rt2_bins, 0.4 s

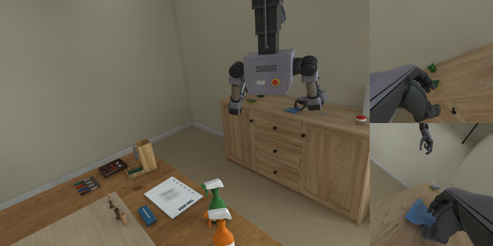R 563 -139 891, 17 42 -89, 34 83 45, 34, tips 15 21 125, 23 70 125, 5 70 125, -11 40 66, -27 38 60. L 489 280 1086, 20 -10 -98, -98 1 -20, 35, tips 15 -22 124, 23 -72 125, 5 -72 125, -11 -40 66, -27 -38 59. Base. Camera -1592 -294 1737, 78 49 -39, 47 -87 -16

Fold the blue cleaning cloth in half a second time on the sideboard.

0 127 123 150 100 138 127 158 128 128 128 128 130 128 128 130 128 128 128 128 128 128 128 128 128 128 128 128 128 161 128 128 128 128 128 128 128 128 128 128 128 128 128 128 128 128 128 128
